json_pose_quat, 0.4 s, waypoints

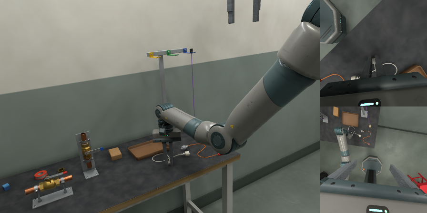R 521 29 628, 0 0 -100, 0 -100 0, 128. L 661 358 12, 0 0 -100, 52 85 0, 12. Camera -193 806 585, 86 -43 -29, -47 -88 -9
{"right": {"position": [0.521, 0.029, 0.628], "rotation": [0.000, 1.000, 0.000, -0.001], "gripper": 0.128}, "left": {"position": [0.661, 0.358, 0.012], "rotation": [0.003, -0.269, -0.963, -0.002], "gripper": 0.012}}

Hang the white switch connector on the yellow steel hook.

{"right": {"position": [0.522, 0.030, 0.628], "rotation": [0.000, 1.000, 0.000, 0.000]}, "left": {"position": [0.662, 0.358, 0.023], "rotation": [0.001, -0.266, -0.964, 0.001], "gripper": 0.000}}
